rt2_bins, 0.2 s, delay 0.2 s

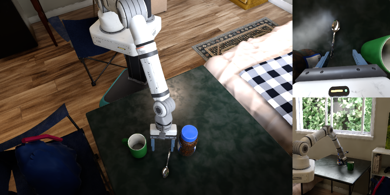R 546 533 731, 36 14 -92, 42 -91 3, 73. Camera 890 687 1610, -51 -32 -80, -46 89 -6

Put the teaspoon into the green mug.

0 130 129 128 128 130 130 85
